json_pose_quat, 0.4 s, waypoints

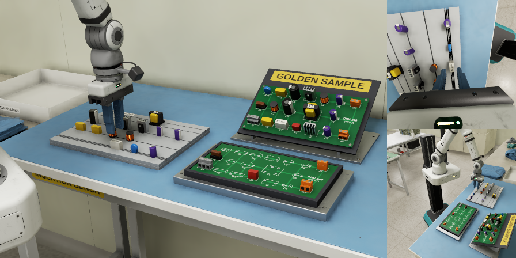R 448 169 75, 0 0 -100, -91 -41 1, 25. Base. Camera -53 -915 553, 51 76 -39, 82 -57 -5
{"arm": {"position": [0.448, 0.169, 0.075], "rotation": [0.003, 0.840, -0.543, -0.001], "gripper": 0.025}, "base": [0.000, 0.000, 0.000]}

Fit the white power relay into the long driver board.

{"arm": {"position": [0.447, 0.170, 0.034], "rotation": [0.002, 0.840, -0.543, -0.003]}}
